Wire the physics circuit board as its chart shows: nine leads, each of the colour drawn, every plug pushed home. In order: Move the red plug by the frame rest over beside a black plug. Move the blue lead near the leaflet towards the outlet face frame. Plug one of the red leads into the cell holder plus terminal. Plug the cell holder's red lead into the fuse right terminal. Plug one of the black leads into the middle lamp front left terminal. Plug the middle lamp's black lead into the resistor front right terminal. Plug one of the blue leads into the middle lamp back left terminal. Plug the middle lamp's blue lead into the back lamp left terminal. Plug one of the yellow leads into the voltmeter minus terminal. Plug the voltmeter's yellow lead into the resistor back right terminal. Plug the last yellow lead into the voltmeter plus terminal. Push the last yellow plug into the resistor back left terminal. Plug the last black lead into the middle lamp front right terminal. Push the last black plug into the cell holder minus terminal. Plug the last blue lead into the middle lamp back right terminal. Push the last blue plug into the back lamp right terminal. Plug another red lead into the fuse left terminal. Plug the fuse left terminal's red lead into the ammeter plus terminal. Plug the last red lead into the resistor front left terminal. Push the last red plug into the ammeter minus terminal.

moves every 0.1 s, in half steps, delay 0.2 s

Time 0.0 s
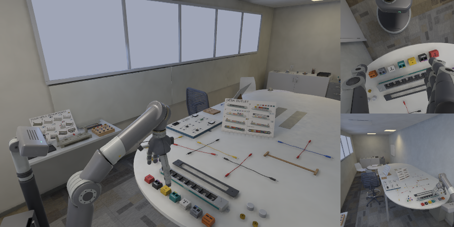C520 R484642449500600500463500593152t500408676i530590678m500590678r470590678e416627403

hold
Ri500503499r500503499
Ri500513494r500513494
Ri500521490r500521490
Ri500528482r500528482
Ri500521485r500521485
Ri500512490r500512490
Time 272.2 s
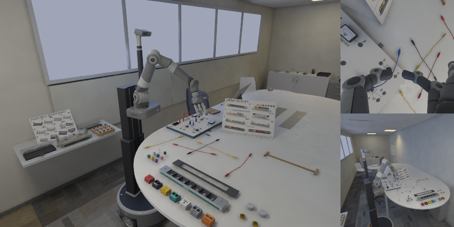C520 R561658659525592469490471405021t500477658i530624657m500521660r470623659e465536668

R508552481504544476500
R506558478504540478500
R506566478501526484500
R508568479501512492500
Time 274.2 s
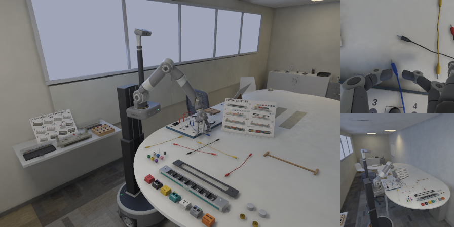C520 R572691645529587460441484421021t500477658i530624657m500521660r470623659e491553664

R500518500
R500510500t500504500m500496500r500502498
R500504500t500505500m500495500
hold
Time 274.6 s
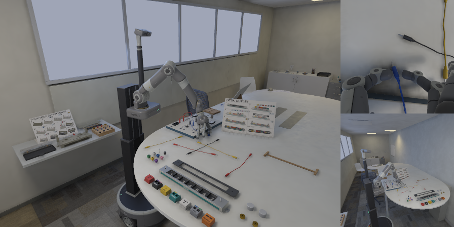C520 R574696643529587460441484421020t500477658i530624657m500521660r470623659e495557663

Rt500504500m500495500
Rm500495500
Rt500503500m500495500
Rt500500499m500497498
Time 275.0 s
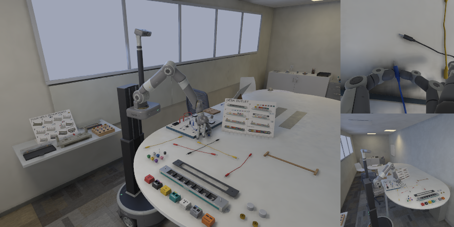C520 R574697643529587460441484421010t500482658i530624657m500516660r470622659e495558663

Rt500505496i500496504m500490494r500499500
Rt500510493i500493506m500483489r500496503
Rt500512492i500493506m500481488r500493506
Rt500514492i500492506m500481489r500493505
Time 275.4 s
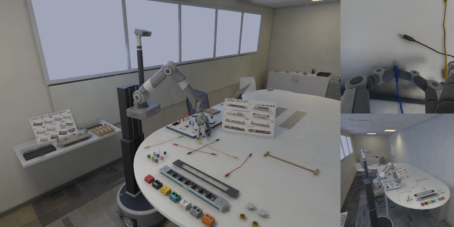C520 R574697643529587460441484421006t500483657i530623658m500512659r470620661e495558663

R500496500i500492506r500495504
R500492500i500492506r500496503
R500486500t500511494i500492505m500485492r500494504
R500480500t500507496i500492505m500490496
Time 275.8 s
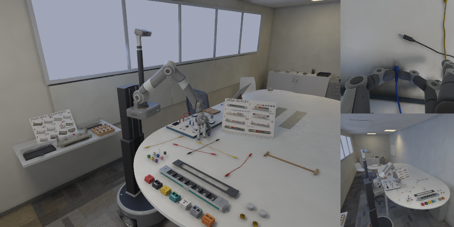C520 R574696643529587460441484421005t500483657i530614666m500512659r470611668e495558663

R498486500i500492505m500491496r500497502
Ri500492505r500498501
Ri500492505
hold
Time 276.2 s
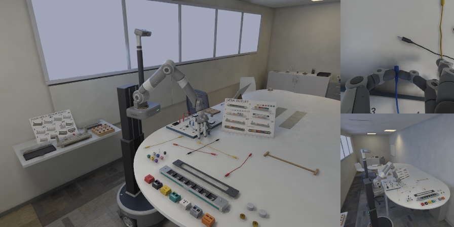C520 R574693643530587460441484421005t500483657i530605672m500512659r470607671e493556663

Ri500497501m500490495r500498501
Rt500509496m500489495r500498501
Rt500509495r500497501
Ri500498501m500488494
R500498500t500509495i500497501m500487494r500497501
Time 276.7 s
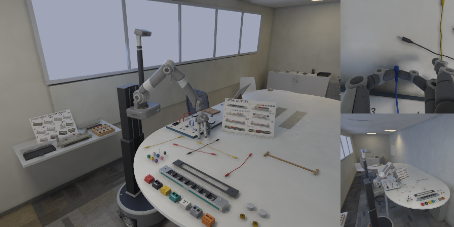C520 R574693643529587460441484421005t500483657i530597676m500512659r470604672e493556663

R500490500t500510494m500486493r500495502
R500480500500500496500r500495502
R498468500501496492500r500495502
R496458500503492488500m500485492e462470497
R498452498505488484500t500511493
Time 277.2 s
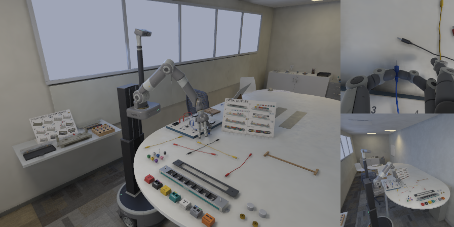C520 R574691643531586460440485421005t500484658i530594676m500512659r470598675e492554664

R498454496510482483500t500512493m500483491
R498456498514478481500t500513492m500482490
R494454499516476481500t500514491m500480488
R490456503517474487500t500515490m500478487
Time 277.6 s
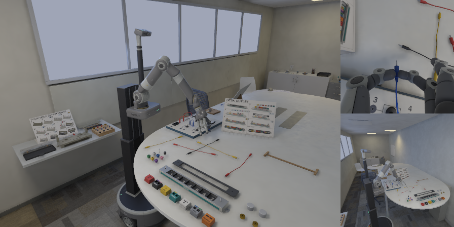C520 R574681643544584467447494415005t500484658i530594676m500512659r470595676e482547663

R489460507517472491500
R493476511514478497500
R495486508510484501500
R501486510508486501500
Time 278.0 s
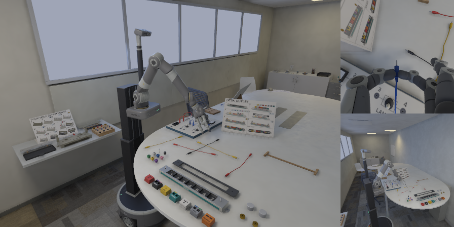C520 R573671645557581487465509407005t500484658i530594676m500512659r470595676e469540661

R493490507506488503500
R491490505506490505500
R493492509508488505500
R494490518507482509500e514498527
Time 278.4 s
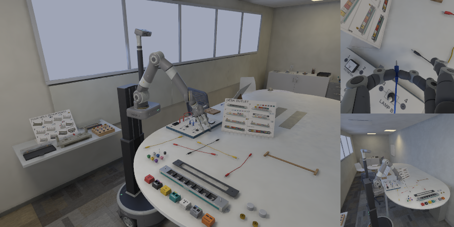C520 R572669647557582498475515404005t500484658i530594676m500512660r470595676e470538670

R490486521509474517500e523500540
R488484527510470525500
R486484527505470533500
R488486527503470536500
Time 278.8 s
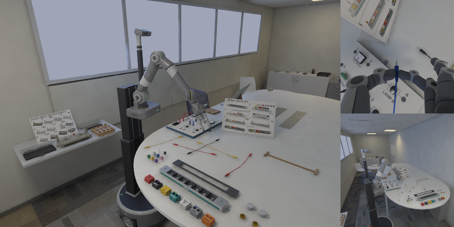C520 R569666651550586511487519403005t500484658i530594676m500512660r470595676e473537676

R489486533498470544500
R487488537493472552500
R486492541487476557500
R486496541483482559500
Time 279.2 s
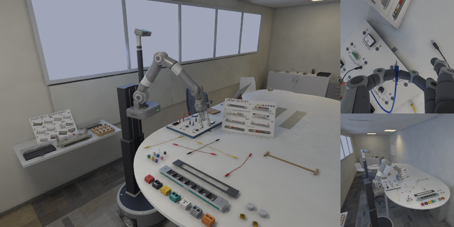C520 R566663656526594521502521402004t500484658i530594676m500512660r470595676e480540682

R491512537479490558500
R495530532477496556500
R500544520477502550500
R503550510476506544500
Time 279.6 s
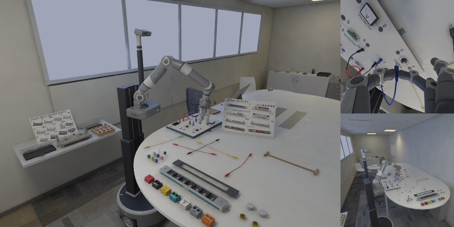C520 R561662665477597509510512401004t500484658i530594676m500511660r470595676e495549690

R502552504481506534500
R502552502486506525500
R502548502493504515500
R500540502497500508500
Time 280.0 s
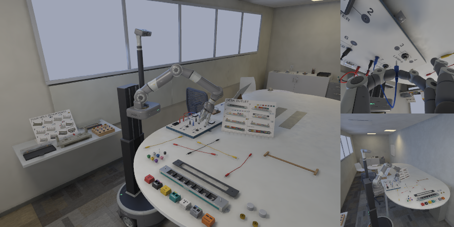C520 R561672668447585495504497400004t500484658i530594676m500512660r470595676e512569696

R498528500
R500516500502500502500
R500508500
R500504500500500500500
